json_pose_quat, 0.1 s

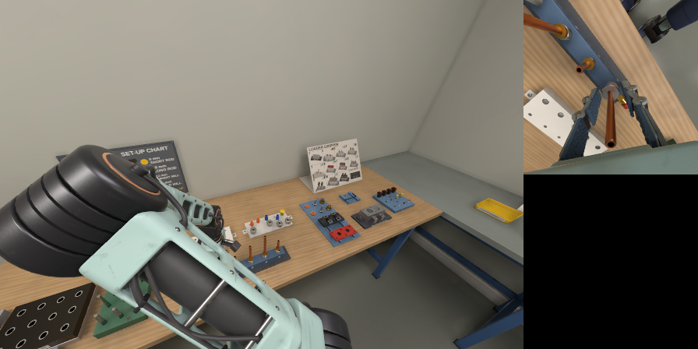R 394 118 78, 0 0 -100, -92 38 0, 42. Base. Camera 2 102 740, 77 -31 -55, -37 -93 0
{"arm": {"position": [0.394, 0.118, 0.078], "rotation": [0.001, -0.555, 0.832, 0.000], "gripper": 0.042}, "base": [0.000, 0.000, 0.000]}

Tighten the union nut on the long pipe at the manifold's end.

{"arm": {"position": [0.394, 0.118, 0.079], "rotation": [0.000, -0.737, 0.676, 0.001]}}
